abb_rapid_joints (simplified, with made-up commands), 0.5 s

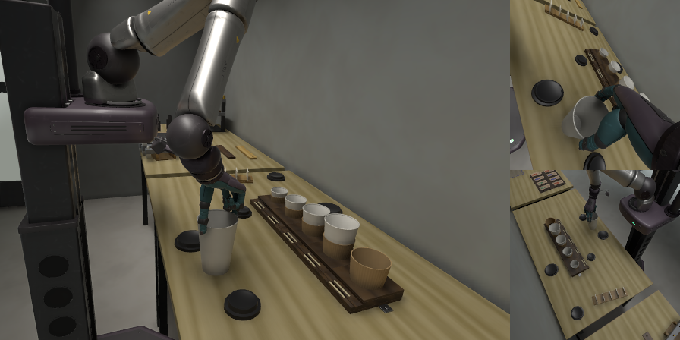R joints 37 61 -39 116 -97 -71 7, 256 -252 127, 0 0 -100, 80 60 0, 87, tips 15 -4 124, 23 98 125, 6 98 125, -10 40 66, -22 39 60. Torso joints 875. Base. Camera 68 -852 448, 39 87 -30, 92 -39 7
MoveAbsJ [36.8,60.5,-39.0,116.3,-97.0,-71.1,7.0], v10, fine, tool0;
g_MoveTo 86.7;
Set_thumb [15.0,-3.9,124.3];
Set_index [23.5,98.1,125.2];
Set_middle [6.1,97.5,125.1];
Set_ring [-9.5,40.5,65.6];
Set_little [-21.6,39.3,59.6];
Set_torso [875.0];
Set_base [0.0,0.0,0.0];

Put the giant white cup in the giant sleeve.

MoveAbsJ [34.9,57.4,-40.5,115.6,-99.2,-71.7,11.3], v40, fine, tool0;
g_MoveTo 68.4;
Set_thumb [15.0,5.7,125.5];
Set_index [23.6,94.1,126.4];
Set_middle [6.3,94.4,125.7];
Set_ring [-9.5,40.5,60.6];
Set_little [-20.9,39.3,55.1];
Set_base [-0.1,-0.1,0.0];
